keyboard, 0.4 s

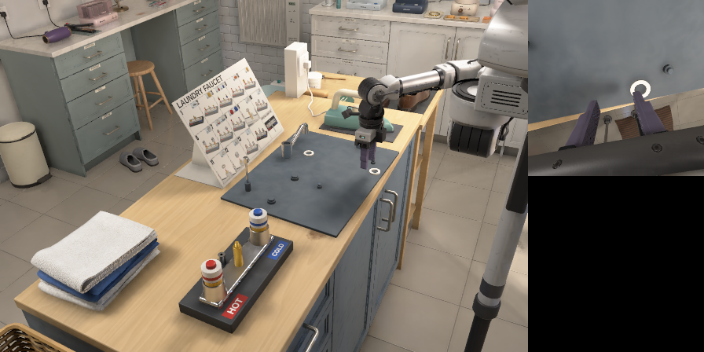R 275 768 1264, 0 100 -1, 53 1 84, 46. Base. Camera 838, -3 54 84, 100 5 0

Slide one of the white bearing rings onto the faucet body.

> d25 f31 w24
